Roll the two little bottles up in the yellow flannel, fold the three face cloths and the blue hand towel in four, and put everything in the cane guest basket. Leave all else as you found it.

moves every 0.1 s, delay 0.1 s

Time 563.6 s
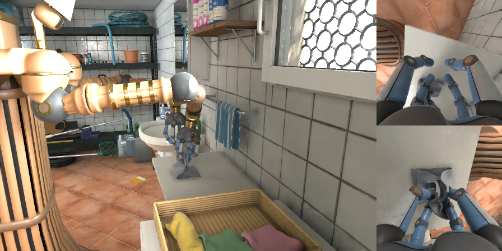C514 R496633579477597494415483550009t500483679i514502680m504512680r489497677e494530486 L481623630500600500525500597045t500532679i533500679m500467679r467500678e395539688

R517514503498500509500
R515514502498500508500
R511512502498500506500
R507509501499500504500
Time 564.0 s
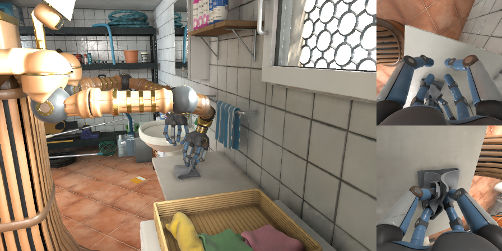C514 R502639581466593491418475551009t500484679i514502680m504512680r489497677e494539492 L481623631500600500525500597045t500532679i533500679m500467679r467500678e395539688

R504506500499500502500
Re498504508
hold
hold
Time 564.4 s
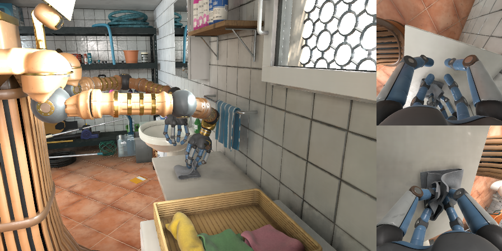C514 R503641581463592490418473551009t500484679i514502680m504512680r489497677e493543496 L481623630500600500525500597045t500532679i533500679m500467679r467500678e395539688

hold
R500499499t500514492r518503489
R501498499t500507494i487498490m496487490r510503493
R501497499t500494498i504498496m496506496r493503499
R500497499t500486500i516498499m496518499r481503501
